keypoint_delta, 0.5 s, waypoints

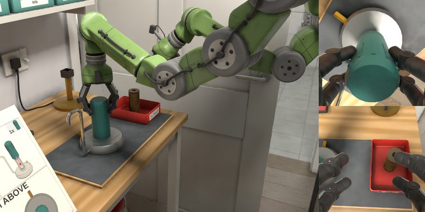R -50 367 1117, -66 71 26, 38 0 93, 56, tips 18 -36 147, 18 36 147, -18 36 146, -18 -37 146. L -186 450 977, 0 100 0, 98 0 21, 38, tips 19 28 146, 18 -27 146, -18 -29 147, -18 30 146. Base. Camera 592, 0 41 91, 100 -1 0

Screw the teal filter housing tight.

R501500500497500496501500504i500500500m500500500r500499500 L500500499477501467523501536t499468486i500543478m500546476r500454477 B500500500
